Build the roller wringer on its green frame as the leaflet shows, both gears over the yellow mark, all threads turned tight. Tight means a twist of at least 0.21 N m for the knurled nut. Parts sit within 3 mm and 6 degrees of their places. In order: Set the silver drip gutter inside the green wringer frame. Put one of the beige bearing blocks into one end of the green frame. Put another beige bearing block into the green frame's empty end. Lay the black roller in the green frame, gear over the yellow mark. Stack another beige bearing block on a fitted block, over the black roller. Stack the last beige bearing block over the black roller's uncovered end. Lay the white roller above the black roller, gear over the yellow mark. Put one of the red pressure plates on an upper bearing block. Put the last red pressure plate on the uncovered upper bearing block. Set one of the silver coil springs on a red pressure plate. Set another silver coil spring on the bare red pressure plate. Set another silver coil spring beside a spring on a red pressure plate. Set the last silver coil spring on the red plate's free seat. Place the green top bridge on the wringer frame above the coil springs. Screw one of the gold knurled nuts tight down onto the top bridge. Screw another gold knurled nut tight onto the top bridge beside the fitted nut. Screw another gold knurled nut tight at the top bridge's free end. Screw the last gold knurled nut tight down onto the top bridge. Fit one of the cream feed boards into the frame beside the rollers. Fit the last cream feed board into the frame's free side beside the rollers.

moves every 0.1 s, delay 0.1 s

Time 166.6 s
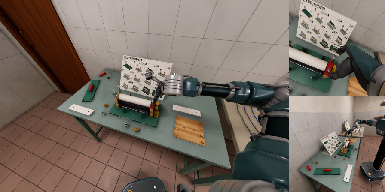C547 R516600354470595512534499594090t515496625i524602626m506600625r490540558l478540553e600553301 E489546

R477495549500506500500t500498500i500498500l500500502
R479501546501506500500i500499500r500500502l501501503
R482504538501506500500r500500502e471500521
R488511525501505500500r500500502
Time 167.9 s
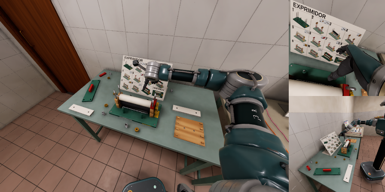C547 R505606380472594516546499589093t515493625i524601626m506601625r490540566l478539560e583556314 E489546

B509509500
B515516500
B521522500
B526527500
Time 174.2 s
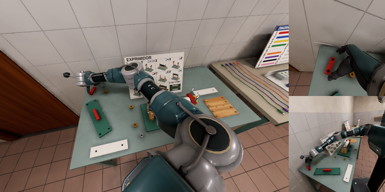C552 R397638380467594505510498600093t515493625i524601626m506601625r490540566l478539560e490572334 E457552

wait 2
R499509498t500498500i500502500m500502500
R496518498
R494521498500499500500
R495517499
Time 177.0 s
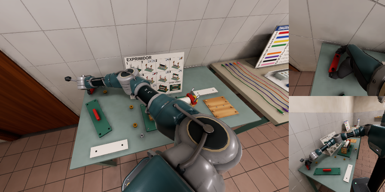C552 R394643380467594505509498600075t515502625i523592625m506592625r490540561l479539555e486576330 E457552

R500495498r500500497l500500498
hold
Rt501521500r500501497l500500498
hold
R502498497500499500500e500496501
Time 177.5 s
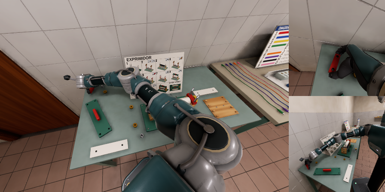C552 R394643380467594504509498600075t515502625i523592625m506592625r490540559l479539553e486576331 E457552

R512493494500493500500r500501498l500501499
R524487490500485500500
R538482485500477500500
R545479481500471500500i500491501r499501499l500501499
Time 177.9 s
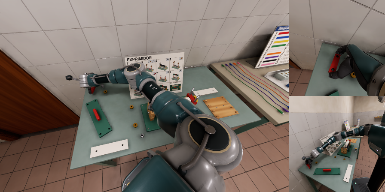C552 R404638376466594498488498599075t515502625i523592625m506592625r491541557l479540552e503571339 E457552

R545477479500468500500e569480518
R543479479499466500500e561477511
R540481480499466500500r500502499l500501500
R538482482499467499500
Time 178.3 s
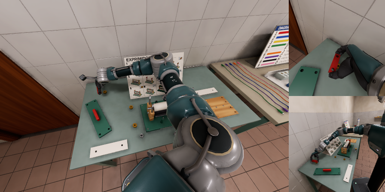C552 R420631368470594484449498586075t515502625i524592626m506592625r490542556l478541551e530562345 E457552

R535483483500468499500
R532484484500469500500
R531485484500470500500
R531484483499469500500
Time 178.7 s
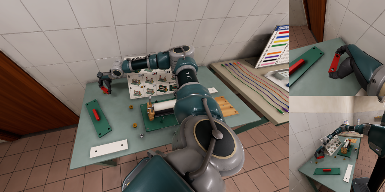C552 R437623361483595473413498549075t515502625i524592626m506592625r490543555l478542551e545558344 E457552

R533484482499467500500
R534483482500466501500
R534483482500466501500
R534483481499466500500e507499498
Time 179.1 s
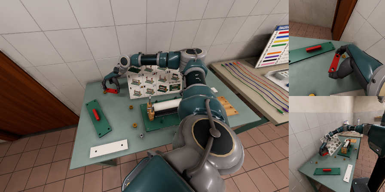C552 R450618354495595468400498509075t515502625i524592626m506592625r490543555l478542551e554561341 E457552

R534484481499466499500e504495499
R534484481500467500500
R534484480500467500500
R534484479500466499500
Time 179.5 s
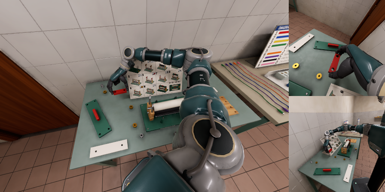C552 R466611347511595470408498461075t515502625i524592626m506592625r490543555l478542551e556559341 E457552

R534484479499466499500
R534484480499466499500
R535485480500466500500
R535485479500466500500e504493499
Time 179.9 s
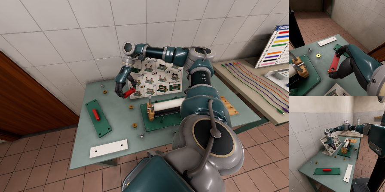C552 R481605339524595480438499422075t515502625i524592626m506592625r490543555l478542551e557558340 E457552

R535484478500466499500
R534484478500466499500
R533486480500468499500
R532487481500470499500
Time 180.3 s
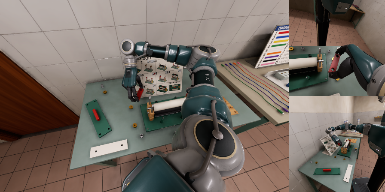C552 R496599331531595495483500402075t515502625i524592626m506592625r490543555l478542551e561556339 E457552

R528489483499474499500
R522491486499479499500
R515497490500485500500
R508504494500491500500
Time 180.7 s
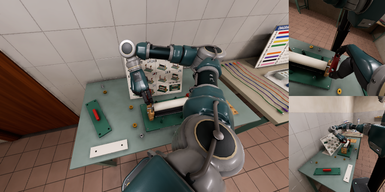C552 R508596325531595506520500402075t515502625i524592626m506592625r490543555l478542551e564556338 E457552

R503506496
R501503498500499499500
hold
hold
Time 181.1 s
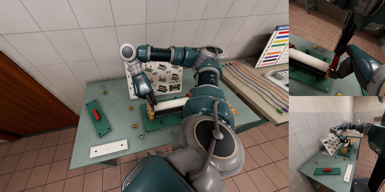C552 R509597325531595507523500403075t515502625i524592626m506592625r490543555l478542551e564556338 E457552

R500500498
R499504498
R499508498
R499511499500501500500
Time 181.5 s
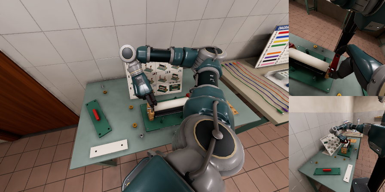C552 R509599324531595507523500403075t515502625i524592626m506592625r490543555l478542551e564557338 E457552

R500512499
R500511498e502495500
R500511498e501495500
R500512498
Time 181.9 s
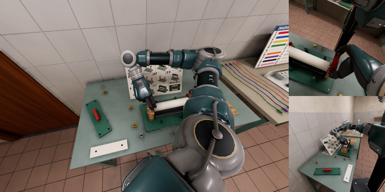C552 R509605325531595507523500403075t515502625i524592626m506592625r490543555l478542551e564556338 E457552

R500515498
R500519499
R500524499
R500521499
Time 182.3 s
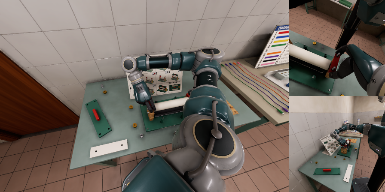C552 R509613325531595507523500403075t515502625i524592626m506592625r490543555l478542551e563558338 E457552

R499515498
R499510498
R500507498t502521499i498490500
R500504499
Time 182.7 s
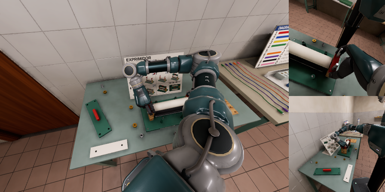C552 R509619324531595507523500403075t516502625i523592626m506592625r490543555l478542551e563560338 E457552

hold
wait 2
Rt500510501i500495501m500495500
R499496498t499500500i500500501m500499500
R496488498t500499500i500501500m500501500
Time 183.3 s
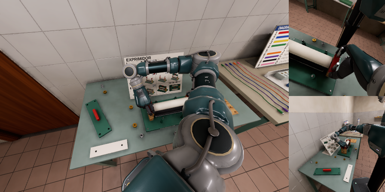C552 R509619325531595507523500403076t516501625i523592626m506592625r490543555l478542551e563560338 E457552

R493481497t500499500i500502500m500502500
R492478497t500499500i500502499m500502500
R493478497t500495500i500505500m500505500r500499502l500499501e496492502
R495483497t500493500i500507500m500507500r500496504l500500503e496492502
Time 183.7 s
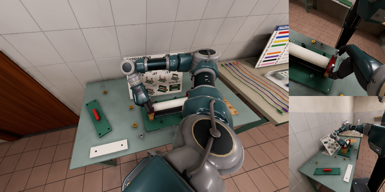C552 R506611324531595507523500403079t516500624i523594625m506594625r490543555l478542551e561558339 E457552

R497490498t499494500r500499505l500499503
R498495498i501502500r500499503l501498506
Rr500500506
Rl500500503
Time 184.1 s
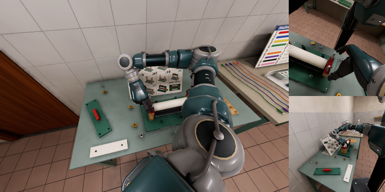C552 R505607324531595507523500403093t515493624i523601626m506600625r490541560l478540556e560556340 E457552

Rr500499505l500500502
Rr500500502
Rr500500501
R500500499l501500501
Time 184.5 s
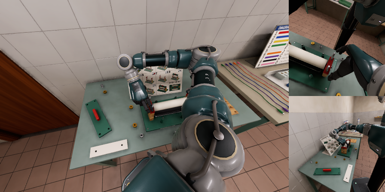C552 R505607324531595507523500403093t515493624i524600626m506601625r490540566l479539559e560556340 E457552

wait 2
R499505492499494502500t500503500i500498500m500497500
R497510484499488504500t500508500i500492500m500492500
R495516476498482506500t500511500i500489500m500488500
R494521471497477507500t500511500i500490500m500488500
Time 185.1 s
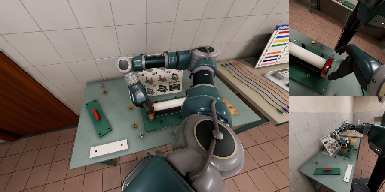C552 R504610320526596509534500406082t515498625i524595626m506596625r490540566l479539559e557558340 E457552

R493524468496473508500t500511500i500490500m500488500
R492525467495472508500t500511500i500490500m500488500
R493524467494473507500t500510500i500490500m500488500
R493524467493474507500t500510500i500490500m500495500e475513504
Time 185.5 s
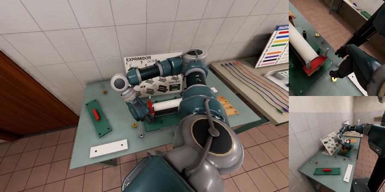C552 R500622305510599510572500430051t515513625i524581626m506578625r490540566l479539559e548564343 E457552

R493522470493476506500t500502500i500495500m500496500
R494519474494478505500t500502500i500496500m500498500
R495518480495483503500m500498500
R496518485496488502500t500508499i499495499m500496499r500500499l500500499
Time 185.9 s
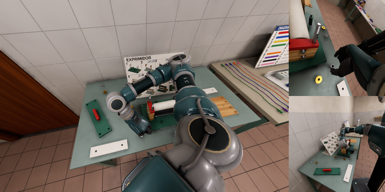C552 R497630294501600503589500455043t515517625i524575626m506575625r490540566l479539559e537570344 E457552

R498515491498494501500t500501500i500499500m500499500r500500501l500499500
R500510496499498501500t500501500i500501500m500501500r500500501
R500505499m500502500r500500501l500500501
R500501499500500500500m500501500
